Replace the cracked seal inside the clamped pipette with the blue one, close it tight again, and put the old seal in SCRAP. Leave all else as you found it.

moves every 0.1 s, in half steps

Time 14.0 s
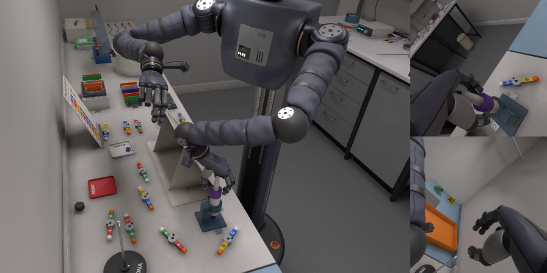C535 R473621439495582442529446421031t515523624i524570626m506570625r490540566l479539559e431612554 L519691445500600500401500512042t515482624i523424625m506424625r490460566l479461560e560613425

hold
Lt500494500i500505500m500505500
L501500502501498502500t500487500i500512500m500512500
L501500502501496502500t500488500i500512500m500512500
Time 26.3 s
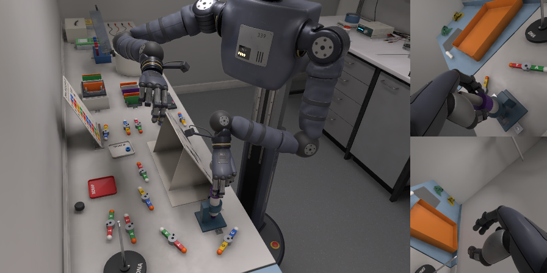C535 R473621439495582442529446421031t515523624i524570626m506570625r490540566l479539559e431612554 L519691445500600500488500599028t516474624i524432625m506432625r489457556l478459551e595664476

L499500498500514500500t500501500i500499500m500499500
L500500500500528500500t500502500i500498500m500498500
L500500500500560500500t500502500i500497500m500497500
L499500498500592500500t500503500i500496500m500496500e587474428
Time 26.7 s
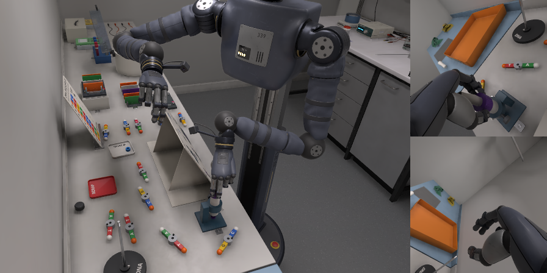C535 R473621439495582442529446421031t515523624i524570626m506570625r490540566l479539559e431612554 L519691445500600500513500599033t516477624i524429625m506429625r489457556l478459551e601663472

L502500499500608500500t499506500i500496500m500495500r500502503l500501501
L504500499500612500500i500498500m501498500r500502506l501502505
L503500501501612502500t499502500r500501505l501501504e575430395
L500500500503610501500t500499500r500500503l501501506
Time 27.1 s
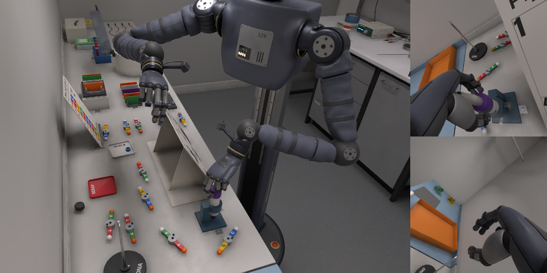C535 R474621439495582442529446421031t515523624i524570626m506570625r490540566l479539559e431612554 L519691445500600499581500559042t515483624i524426625m506426625r490459561l478460554e619651451

L500500500503608501500t500498500r500500502
L500500500503606501500t500498500l500501504
L501498497501600502500r500500502l500500502
L499496498501596502500r500500502e469424425
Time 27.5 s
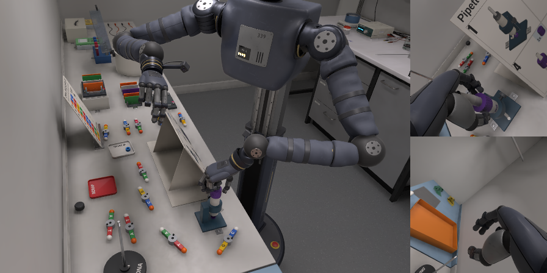C535 R473621439495582442529446421031t515523624i524570626m506570625r490540566l479539559e431612554 L519691445501600499599499484039t515481625i524426625m507426625r490459563l478461559e621635432

L499498498503594501500l501500501e447420424
L499500496503594501500r500500502e436440444
L499500496502596499500
L498498501502604499500
